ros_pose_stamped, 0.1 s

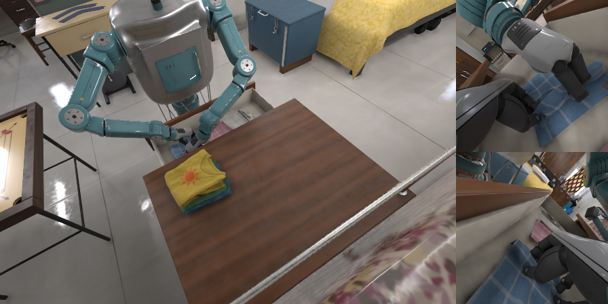R 361 -122 603, 0 4 -100, 0 100 4, 7, tips 15 38 123, 21 59 125, 4 61 125. L 455 -123 603, 0 0 -100, 0 100 0, 7, tips 16 -38 123, 21 -59 125, 4 -61 125. Base. Camera 1088 -205 1430, -55 21 -81, 51 85 -12
right_pose: {position: {x: 0.3614, y: -0.1220, z: 0.6027}, orientation: {x: -0.002, y: 1.000, z: 0.018, w: 0.000}}
right_gripper: {position: 0.0070}
right_thumb: {thumb_x: 0.0152, thumb_y: 0.0380, thumb_z: 0.1233}
right_index: {index_x: 0.0208, index_y: 0.0592, index_z: 0.1251}
right_middle: {middle_x: 0.0042, middle_y: 0.0609, middle_z: 0.1249}
left_pose: {position: {x: 0.4546, y: -0.1234, z: 0.6031}, orientation: {x: -0.001, y: -1.000, z: -0.001, w: 0.002}}
left_gripper: {position: 0.0065}
left_thumb: {thumb_x: 0.0158, thumb_y: -0.0384, thumb_z: 0.1227}
left_index: {index_x: 0.0211, index_y: -0.0593, index_z: 0.1247}
left_middle: {middle_x: 0.0040, middle_y: -0.0605, middle_z: 0.1247}
base: {forward: 0.0000, left: 0.0000, turn_left: 0.000}

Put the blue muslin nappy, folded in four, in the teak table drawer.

right_pose: {position: {x: 0.3612, y: -0.1190, z: 0.6027}, orientation: {x: -0.002, y: 1.000, z: 0.018, w: 0.001}}
right_gripper: {position: 0.0242}
right_thumb: {thumb_x: 0.0152, thumb_y: 0.0260, thumb_z: 0.1243}
right_index: {index_x: 0.0208, index_y: 0.0662, index_z: 0.1251}
right_middle: {middle_x: 0.0042, middle_y: 0.0655, middle_z: 0.1254}
left_pose: {position: {x: 0.4545, y: -0.1204, z: 0.6021}, orientation: {x: 0.000, y: -1.000, z: -0.002, w: 0.001}}
left_gripper: {position: 0.0256}
left_thumb: {thumb_x: 0.0148, thumb_y: -0.0234, thumb_z: 0.1247}
left_index: {index_x: 0.0211, index_y: -0.0650, index_z: 0.1253}
left_middle: {middle_x: 0.0040, middle_y: -0.0652, middle_z: 0.1251}
base: {forward: 0.0000, left: -0.0001, turn_left: 0.000}
